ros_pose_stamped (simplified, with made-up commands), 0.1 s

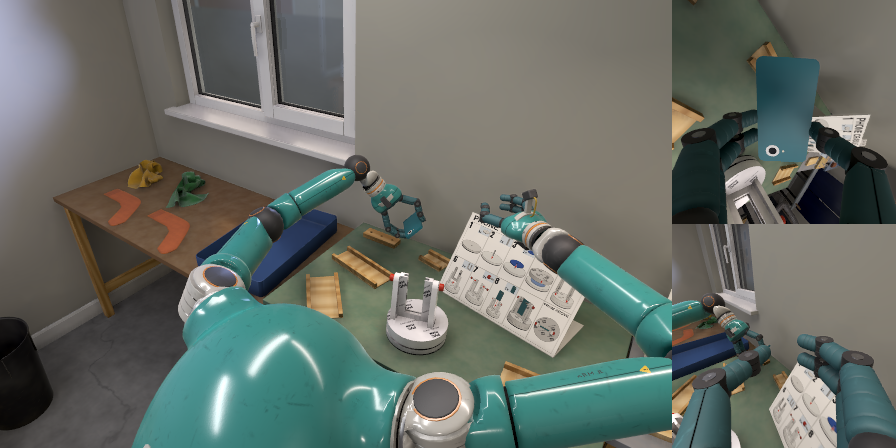R 640 -109 347, 66 74 -10, 75 -66 7, 29, tips 0 -23 145, 12 23 147, -12 22 146. L 730 137 163, 31 -61 -73, 47 -57 67, 51, tips 0 34 145, 12 -34 146, -12 -33 147. Base. Camera -294 -351 855, 69 51 -52, 59 -81 -2
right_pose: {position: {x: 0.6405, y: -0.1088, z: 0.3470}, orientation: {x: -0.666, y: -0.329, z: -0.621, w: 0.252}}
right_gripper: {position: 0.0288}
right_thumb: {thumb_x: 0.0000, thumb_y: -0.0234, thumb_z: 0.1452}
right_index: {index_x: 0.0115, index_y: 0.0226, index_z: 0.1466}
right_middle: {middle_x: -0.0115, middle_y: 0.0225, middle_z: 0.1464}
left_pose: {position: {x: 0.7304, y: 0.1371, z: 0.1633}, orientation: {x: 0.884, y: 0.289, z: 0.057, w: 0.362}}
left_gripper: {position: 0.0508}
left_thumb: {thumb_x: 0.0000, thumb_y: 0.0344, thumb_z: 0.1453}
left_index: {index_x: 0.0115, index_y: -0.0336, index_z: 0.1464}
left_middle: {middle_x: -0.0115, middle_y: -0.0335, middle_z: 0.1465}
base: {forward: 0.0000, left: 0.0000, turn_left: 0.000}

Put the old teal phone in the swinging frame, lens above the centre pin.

right_pose: {position: {x: 0.6668, y: -0.0963, z: 0.3736}, orientation: {x: -0.735, y: -0.270, z: -0.594, w: 0.183}}
right_gripper: {position: 0.0286}
right_index: {index_x: 0.0115, index_y: 0.0228, index_z: 0.1466}
right_middle: {middle_x: -0.0115, middle_y: 0.0225, middle_z: 0.1463}
left_pose: {position: {x: 0.7350, y: 0.0928, z: 0.1952}, orientation: {x: 0.816, y: 0.365, z: 0.012, w: 0.449}}
left_gripper: {position: 0.0358}
left_thumb: {thumb_x: 0.0000, thumb_y: 0.0186, thumb_z: 0.1421}
left_index: {index_x: 0.0115, index_y: -0.0209, index_z: 0.1442}
left_middle: {middle_x: -0.0115, middle_y: -0.0207, middle_z: 0.1444}
